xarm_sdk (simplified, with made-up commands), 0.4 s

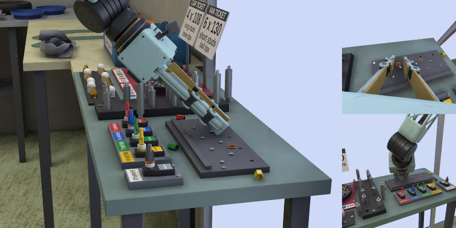R 701 -570 840, -24 -67 -70, -94 34 0, 31. Camera -410 -229 1208, 93 -20 -29, -21 -98 0
arm.set_servo_cartesian([701.2, -570.2, 839.8, -179.9, -45.8, -110.1])
arm.set_gripper_position(151)

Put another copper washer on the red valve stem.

arm.set_servo_cartesian([701.1, -570.3, 835.8, -179.7, -45.1, -110.2])
arm.set_gripper_position(102)
